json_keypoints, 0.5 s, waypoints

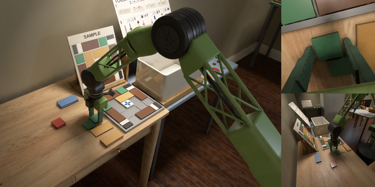R 951 59 8, 0 0 -100, -100 4 0, 53. Base. Camera 242 667 890, 48 -63 -61, -74 -66 10
{"arm": {"points": [951.1, 58.9, 127.7, 987.0, 57.3, 7.5, 914.4, 59.9, 7.8]}, "base": [0.0, 0.0, 0.000]}

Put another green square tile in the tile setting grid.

{"arm": {"points": [950.9, 59.0, 128.0, 978.4, 57.7, 7.9, 922.8, 59.7, 8.1]}, "base": [0.0, 0.1, 0.000]}
